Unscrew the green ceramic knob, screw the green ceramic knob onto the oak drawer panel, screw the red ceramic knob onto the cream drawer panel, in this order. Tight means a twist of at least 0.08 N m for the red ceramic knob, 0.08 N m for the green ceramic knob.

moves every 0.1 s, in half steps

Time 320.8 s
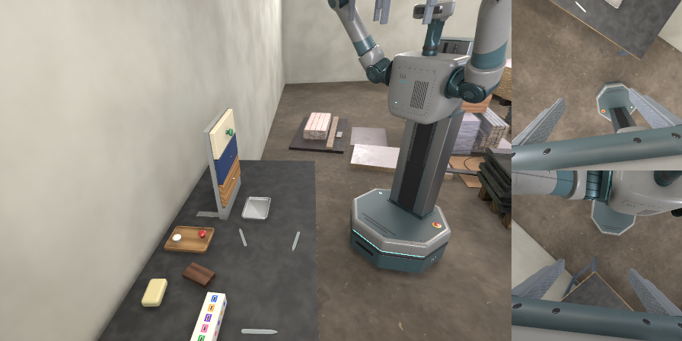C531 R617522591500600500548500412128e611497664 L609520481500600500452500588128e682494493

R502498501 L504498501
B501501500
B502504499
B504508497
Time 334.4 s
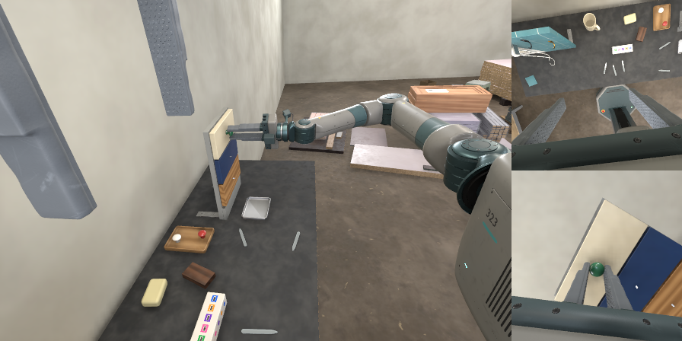C531 R468595482402501518507594533028e617589489 L476520295500600500517500599128e541494258

R501494496535500495500
R501494496573498488500
R501494496603498481500
R501494496616498479500
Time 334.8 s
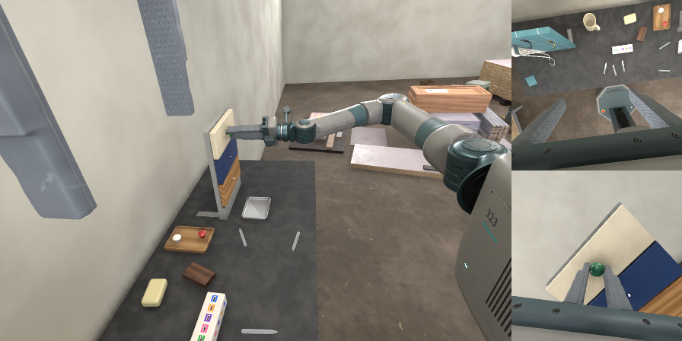C531 R468595482402501518511583555028e617588489 L476520295500600500517500599128e541494258

R501492496620500480500
R501492496620500480500
R502492494620498480500e496490501 Le493502508
R502492494620498480500
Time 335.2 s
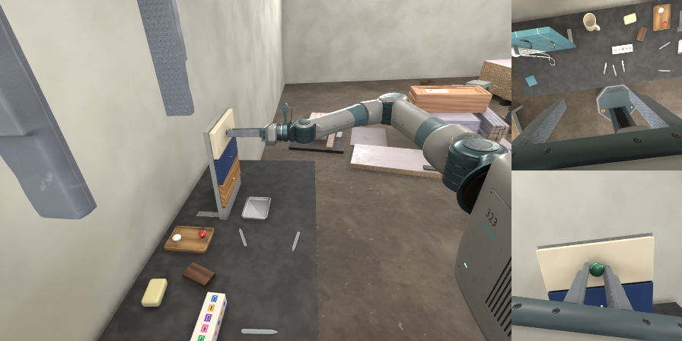C531 R468596482402501518518526595028e617588489 L476520295500600500517500599128e541494258

R502492494620498480500
R502492494620498480500
R502492492620498480500
R501492492621498478500
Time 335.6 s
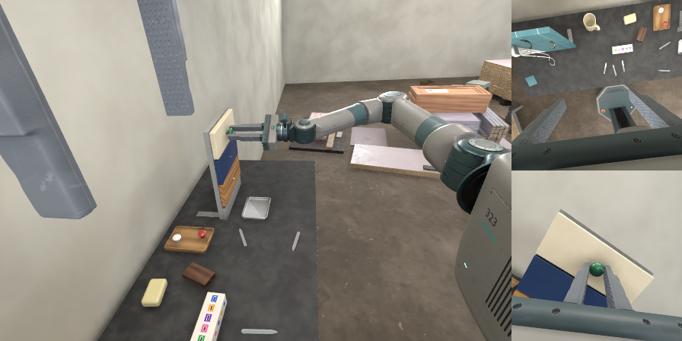C531 R468596482402501519516448584028e617587489 L476520295500600500517500599128e541494258

R501492492619498477500
R501492490614498478500
R501492490585498485500
R501494490547496492500
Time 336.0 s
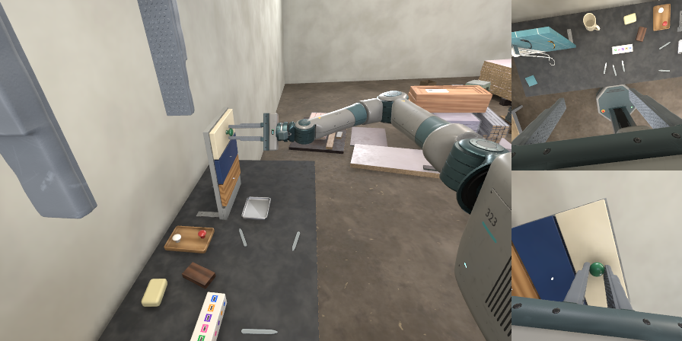C531 R468595483402500520508409540028e617586489 L476520295500600500517500599128e541494258

hold
R501494490
hold
R501494490500498500500
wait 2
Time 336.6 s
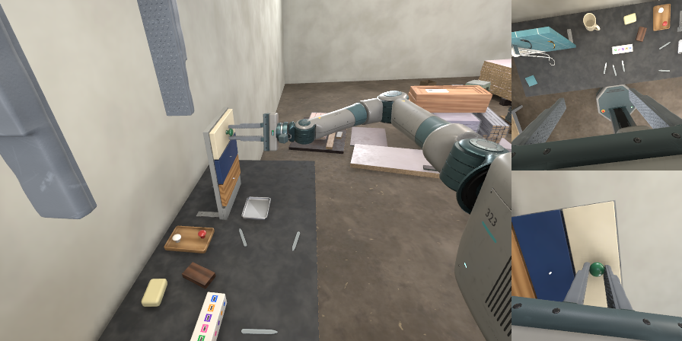C531 R468595483402500519505404528028e617586489 L476520295500600500517500599128e541494258

R501494490455498509514
R501494490408498517508
R501494490374498525500
R501500498364500525500
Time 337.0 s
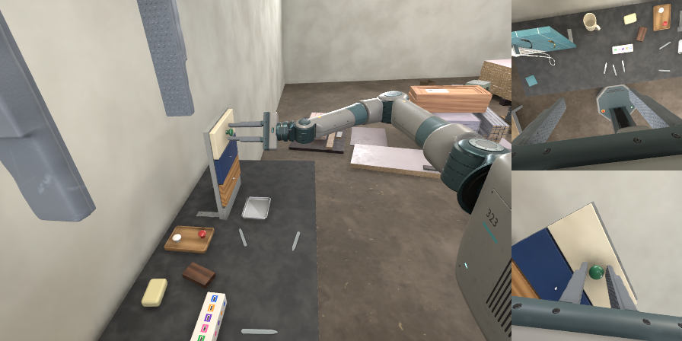C531 R468595481402500518511424564036e617587489 L476520294500600500517500599128e541494258

R502500501362500525500e495502503
R502498501362500525500
R503496499361500527500
R503498497361500527500
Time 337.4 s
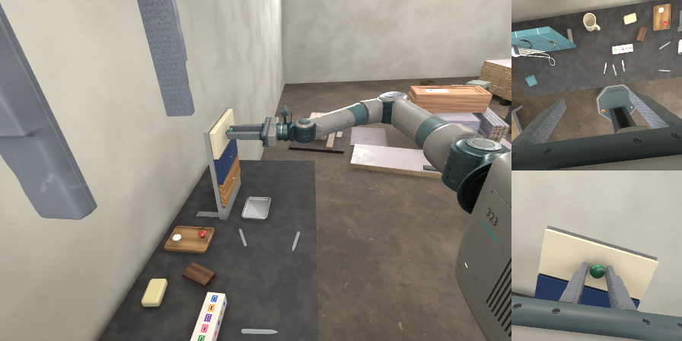C531 R468595482402501518518496598036e617587489 L476520295500600500517500599128e541494258

R501498496361500527500
R501496496362500525500
R501496496362500525500
R501496496362500525500
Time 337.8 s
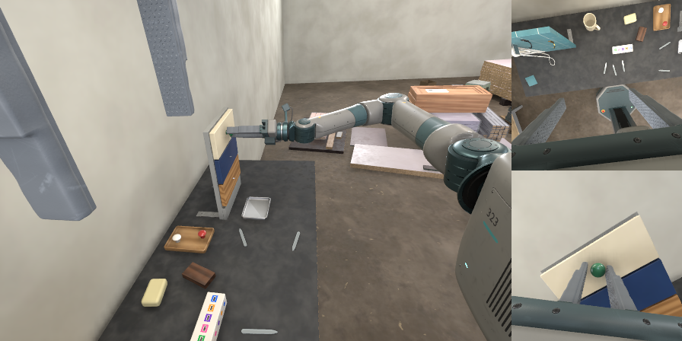C531 R468595481402500517514564576036e617588489 L476520294500600500517500599128e541494258

R503498497361502527500e497502501
R503496499361502527500 Le494506506
R501496498362500525500
R501496498362500525500e495504503
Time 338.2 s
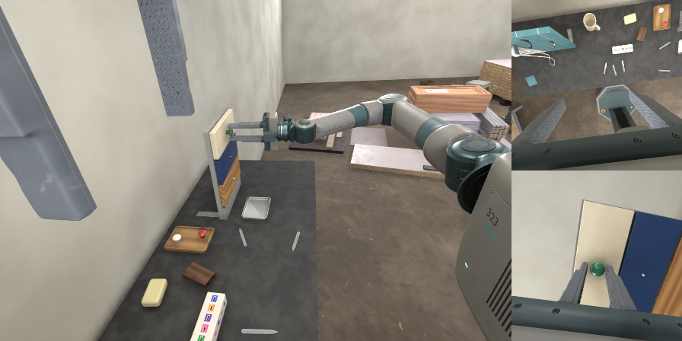C531 R468595482402500518499600494036e617589489 L476520294500600500517500599128e541494258

R501496498362500525500
R503498497361500527500
R503496497361500527500
R503498497362500525500
